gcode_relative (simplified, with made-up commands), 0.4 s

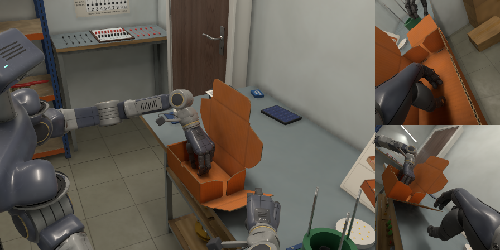R 559 -302 88, 37 59 -72, 38 61 69, 47, tips 15 16 125, 23 76 126, 6 78 125, -10 40 66, -22 39 60. L 560 29 18, 0 1 -100, -21 98 1, 26, tips 14 -26 125, 24 -68 126, 6 -66 125, -10 -40 66, -22 -39 59. Base. Camera 117 -898 727, 36 81 -47, 91 -40 0

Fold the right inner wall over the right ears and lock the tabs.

T1 G91 G1 X-2.7 Y5.9 Z-42.1 A-4.5 B2.5 C2.8 S43.8
T1 M100 (thumb) 0.1 1.3 -0.2
T1 M100 (index) 0.0 0.0 -0.1
T1 M100 (middle) 0.0 -2.5 0.0
T1 M100 (ring) 0.5 0.0 -0.5
T1 M100 (little) 0.7 -0.1 0.0
T2 G91 G1 X0.1 Y-0.2 Z0.0 A0.0 B0.0 C0.0 S30.2
T2 M100 (thumb) 1.2 -1.0 -1.0
T2 M100 (index) -0.8 1.3 0.5
